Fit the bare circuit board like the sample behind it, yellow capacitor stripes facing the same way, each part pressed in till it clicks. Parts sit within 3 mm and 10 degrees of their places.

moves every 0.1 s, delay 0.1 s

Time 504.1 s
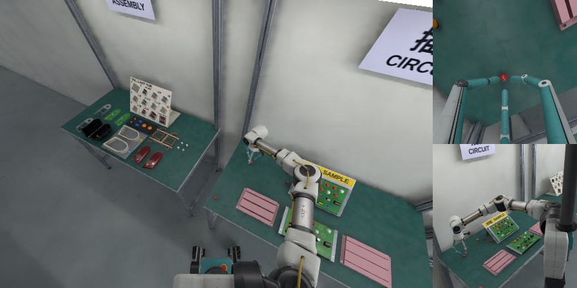C554 R559764410500600500400500496029t500479699i518510700m482510700e589663326

R500503499
R502507499
R502510499500500501500e495506502
R502511499
R501511499
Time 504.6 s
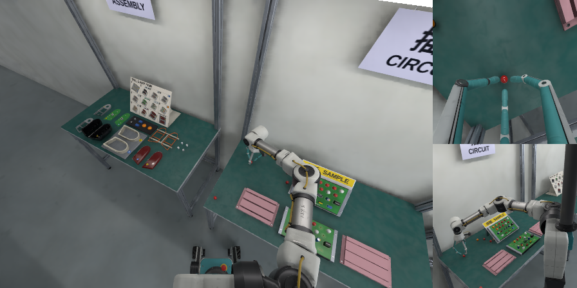C554 R560767410500600500400500496029t500479699i518510700m482510700e588664326

R500513498
R500512499
R499510499
R499505499
hold
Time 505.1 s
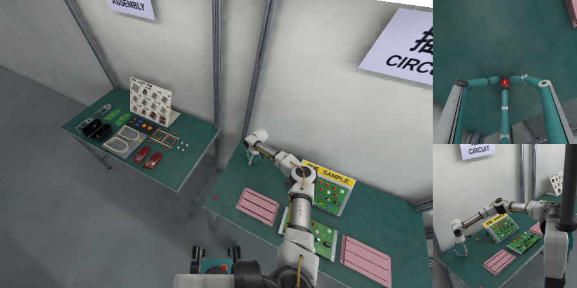C554 R561773410499600500400499496029t500479699i518510700m482510700e587667327

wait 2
Rt500505500i495497500m505497500
hold
Rt500505500i495497500m505497500
Rt500505500i495497500m505497500
Rt500505500i495497500m505497500
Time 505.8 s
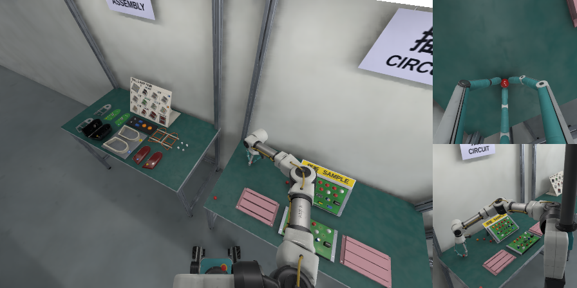C554 R561773410499600500400499496019t500484699i514508700m486508700e587668327

Rt500501500i497499499m502499499
Rt500513495i482490492m517490492
Rt500525489i467481483m532482483
Rt500533484i458476475m542476475
hold
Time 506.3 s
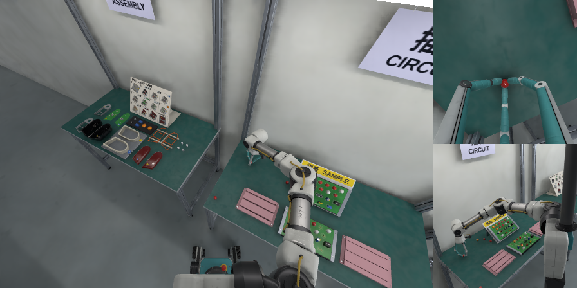C554 R561773410499600500400499496013t500487699i511507700m488507699e587668327

Rt500530486i459475475
Rt500529487i459474475
hold
hold
R500490497
R503482493
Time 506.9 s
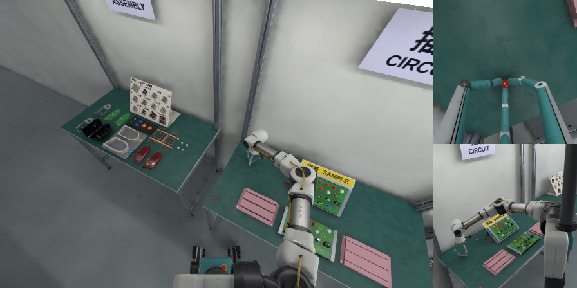C554 R561773410499600500400499496012t500489698i511507699m489507699e587668327

R510475480
R518476466e542481480
R525479453499500501500e552480470
R529482448e553482464
R530485445e552487459
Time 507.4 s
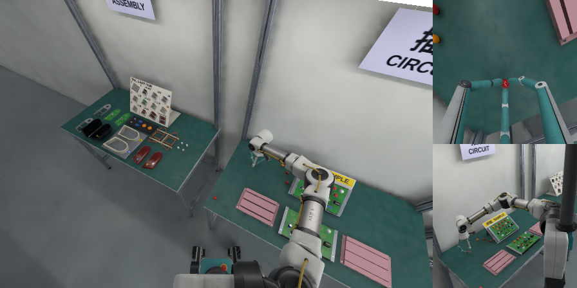C554 R566765400500600500400500496012t500489698i511507699m489507699e601660320

R530487444499500501500e549490456
R530489444e546494453
R530490444499500502500e543494450
R531492444e539497449
R531492444e535497448
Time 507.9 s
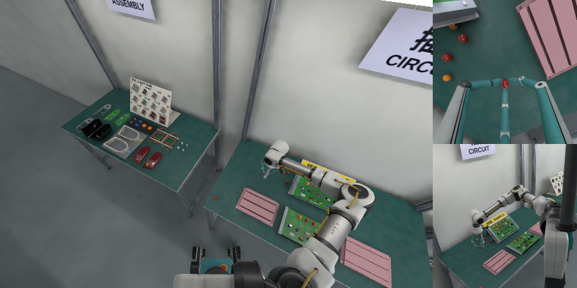C554 R580760376498600500400498496012t500489698i511507699m489507699e623655300

R530493444499500501500
R530493444
R531494444
R531495444500500501500
R531496444t500528488i459474474m542476475
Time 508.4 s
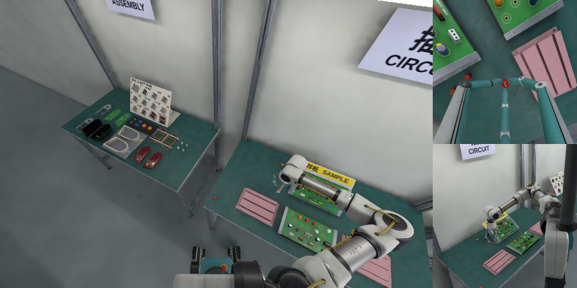C554 R593757352496600500400496496012t500489698i511507699m489507699e637655275

R530497443499500501500
R530497443499500501500
R530498444
R530500445
R529502448e497507437
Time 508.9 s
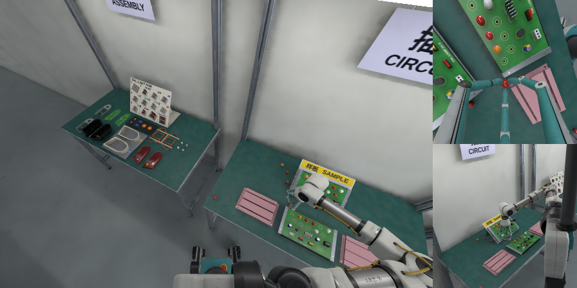C554 R607756328494600500400494496012t500488698i511507699m489507699e643658245

R525504454499500501500
R521507461
R514510472
R509512482
R503509492
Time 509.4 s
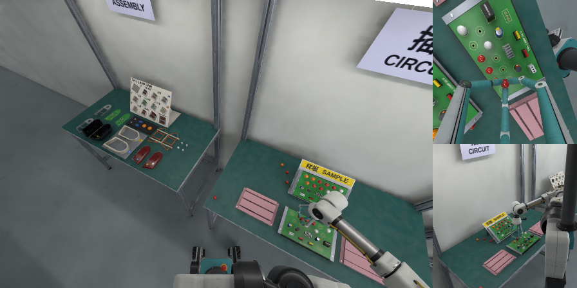C554 R618759309493600500400493496012t500488698i511507699m489507699e642660223

hold
R499500499
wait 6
R499499500
hold
R499499500t500528489i458475474
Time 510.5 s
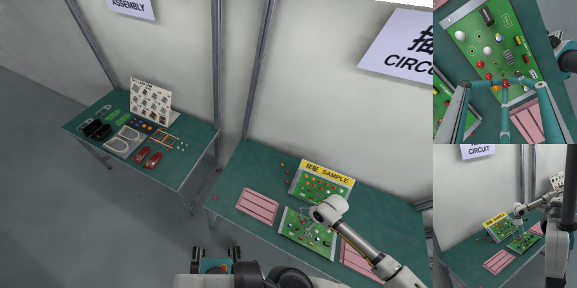C554 R619762307493600499400493496012t500488698i511507699m489507699e642660222

hold
hold
R500506498
R502513497
R503517496
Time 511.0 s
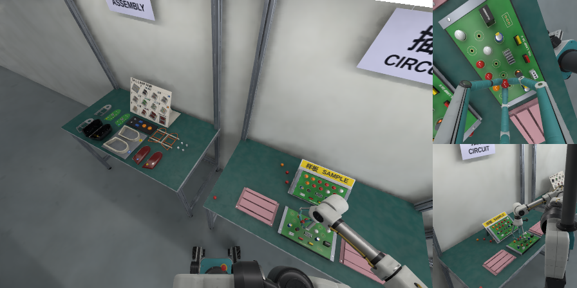C554 R619763307493600499400493496012t500488698i511507699m489507699e642660222

R503516497
R502511498
R500507499501500500500
R499504499
R499503499
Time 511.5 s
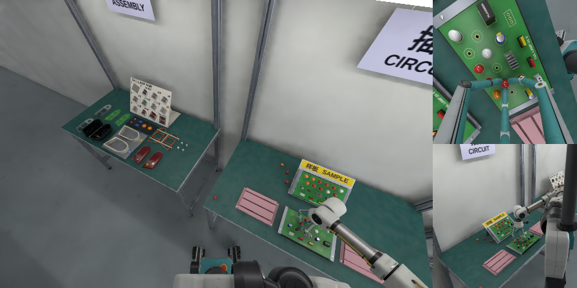C554 R620769306493600499400493496012t500488698i511507699m489507699e642659224

hold
R499503500
hold
hold
hold
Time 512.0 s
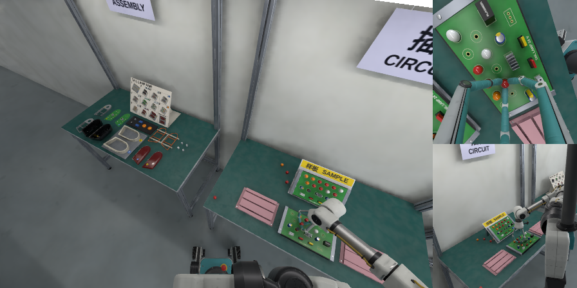C554 R620770306493600500400493496012t500488698i511507699m489507699e642659224

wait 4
R499502500
R499505500e500502502
R499507500e500504503
R499509500
R499510500
R499511500t500531486i459476476m539476477
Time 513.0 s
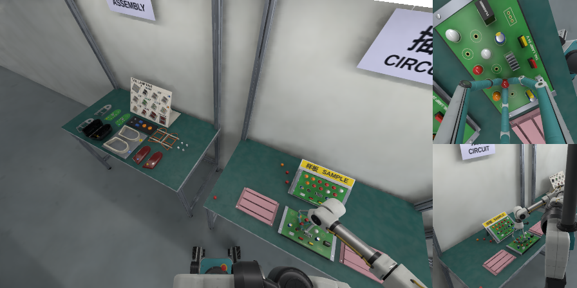C554 R621771307493600500400493496012t500488698i511506699m490507698e643660225

hold
R499510500
R499506500
R499502500
R499498500
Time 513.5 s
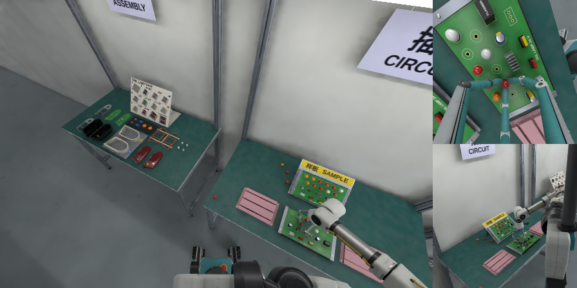C554 R622771307493600500400493496012t500488697i512507699m490507698e643660226

R498495500
R498495500
hold
hold
R498497500t500523491i468482484m531482484
